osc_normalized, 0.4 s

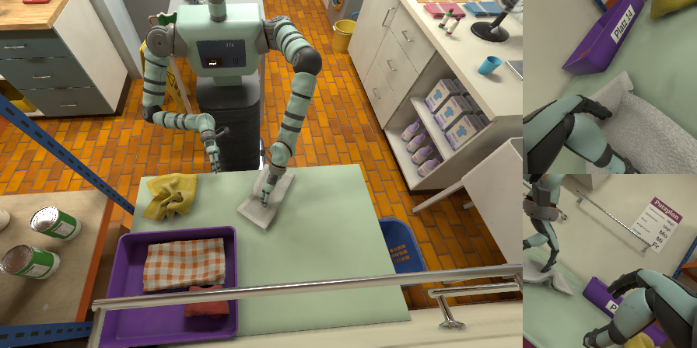R 513 -42 907, 68 21 -71, 72 0 69, 63, tips 12 1 105, 18 77 105, 3 77 105. L 620 146 857, 2 -1 -100, -90 45 -2, 81, tips 13 11 103, 18 -82 106, 4 -89 106. Base. Camera 1023 79 1716, -50 5 -86, 8 100 1

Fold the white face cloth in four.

[0.000, 0.000, 0.000, 0.000, 0.000, 0.000, -0.57, 0.000, 0.000, 0.000, 0.000, 0.000, 0.000, 0.000, 0.000, 0.000, -0.019, 0.127, -0.001, -0.001, -0.002, 0.291, -1.00, 0.000, 0.000, 0.000, -0.003, 0.006, 0.002, 0.000, 0.000, 0.000, 0.000, 0.000, 0.000]
